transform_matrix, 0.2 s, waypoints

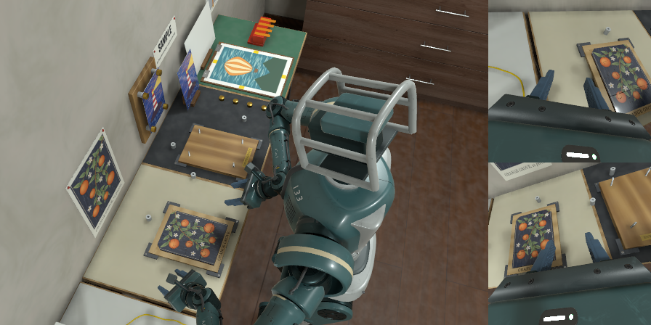R 333 -88 114, 77 0 -64, -1 -100 -1, 58. L 428 230 71, 69 -33 -64, -43 -90 -1, 58. Base. Camera 106 626 1391, 14 -55 -83, -96 -28 2
right matrix: 0.638 -0.009 0.770 0.333 -0.015 -1.000 0.000 -0.088 0.770 -0.012 -0.638 0.114; gripper: 0.058
left matrix: 0.578 -0.428 0.694 0.428 -0.279 -0.904 -0.325 0.230 0.767 -0.005 -0.642 0.071; gripper: 0.058
base: 0.000 0.000 0.000

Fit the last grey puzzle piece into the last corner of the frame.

right matrix: 0.637 -0.011 0.771 0.333 -0.013 -1.000 -0.003 -0.090 0.771 -0.008 -0.637 0.116
left matrix: 0.579 -0.428 0.694 0.428 -0.279 -0.904 -0.325 0.230 0.767 -0.005 -0.642 0.071
